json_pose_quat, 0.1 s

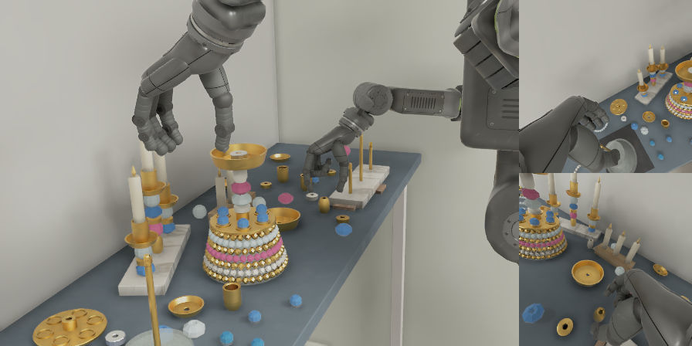R 377 -172 61, -10 35 -93, 96 29 0, 31, tips 15 15 124, 15 78 126, 6 44 74, -10 40 66, -21 39 60. L 327 434 337, 0 -20 -98, -100 0 -1, 47, tips 15 -16 124, 21 -78 126, 4 -78 125, -12 -78 122, -27 -80 109. Base. Camera -25 1019 518, 40 -86 -32, -91 -41 -5
{"right": {"position": [0.377, -0.172, 0.061], "rotation": [0.149, -0.586, -0.789, -0.112], "gripper": 0.031, "thumb": [0.015, 0.015, 0.124], "index": [0.015, 0.078, 0.126], "middle": [0.006, 0.044, 0.074], "ring": [-0.010, 0.040, 0.066], "little": [-0.021, 0.039, 0.060]}, "left": {"position": [0.327, 0.434, 0.337], "rotation": [0.069, 0.703, -0.704, 0.072], "gripper": 0.047, "thumb": [0.015, -0.016, 0.124], "index": [0.021, -0.078, 0.126], "middle": [0.004, -0.078, 0.125], "ring": [-0.012, -0.078, 0.122], "little": [-0.027, -0.080, 0.109]}, "base": [0.000, 0.000, 0.000]}

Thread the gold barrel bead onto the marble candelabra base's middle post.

{"right": {"position": [0.377, -0.173, 0.050], "gripper": 0.026, "thumb": [0.015, 0.020, 0.124], "index": [0.015, 0.073, 0.126]}, "left": {"gripper": 0.048, "thumb": [0.015, -0.015, 0.124]}}
